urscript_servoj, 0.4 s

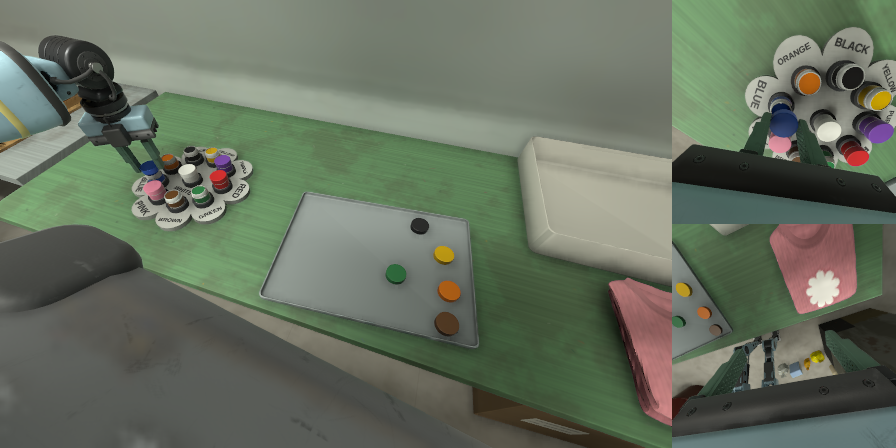R joints 146 65 -98 121 -69 100 -123, 394 -303 1083, 0 0 -100, 0 -100 0, 110. L joints 104 83 -79 82 -91 89 -142, 435 615 924, 0 0 -100, 64 -77 0, 36. Torso joints 415. Base. Head 25 52. Camera 178 32 1315, 56 26 -78, 42 -91 0
servoj([2.5514, 1.1345, -1.7133, 2.1185, -1.2024, 1.7426, -2.1413]) # right
rq_move(0) # right
servoj([1.8107, 1.4552, -1.3782, 1.4391, -1.5912, 1.5511, -2.4705]) # left
rq_move(173) # left
set_torso([0.415])
set_base([0.000, 0.000, 0.0000])
set_head([0.4352, 0.9019])

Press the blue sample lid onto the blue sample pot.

servoj([1.8030, 1.4482, -1.3786, 1.4023, -1.5949, 1.5401, -2.5005]) # left
rq_move(186) # left
